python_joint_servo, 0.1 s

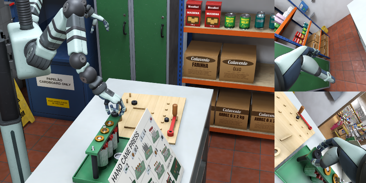R joints 148 17 -74 124 -45 8 -24, 313 -537 164, 0 -1 -100, 85 -53 0, 36, tips 13 15 104, 20 64 105, 6 64 105, -8 33 56. L joints 151 54 44 118 60 0 -31, 490 276 246, 0 0 -100, -100 0 0, 81, tips 13 10 103, 18 -89 104, 3 -89 105, -11 -90 102. Torso joints 785. Base. Camera -88 -1901 1013, 31 83 -47, 93 -36 -3
right.servo_j([2.576, 0.305, -1.283, 2.173, -0.787, 0.141, -0.416])
right.gripper.move(0.036)
right.move_thumb(0.013, 0.015, 0.104)
right.move_index(0.020, 0.064, 0.105)
right.move_middle(0.006, 0.064, 0.105)
right.move_ring(-0.008, 0.033, 0.056)
left.servo_j([2.634, 0.935, 0.762, 2.067, 1.048, -0.005, -0.538])
left.gripper.move(0.081)
left.move_thumb(0.013, 0.010, 0.103)
left.move_index(0.018, -0.089, 0.104)
left.move_middle(0.003, -0.089, 0.105)
left.move_ring(-0.011, -0.090, 0.102)
torso.move(0.785)
base.move(0.000, 0.000, 0.000)

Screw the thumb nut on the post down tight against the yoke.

right.servo_j([2.625, 0.486, -1.349, 1.977, -1.026, -0.135, -0.854])
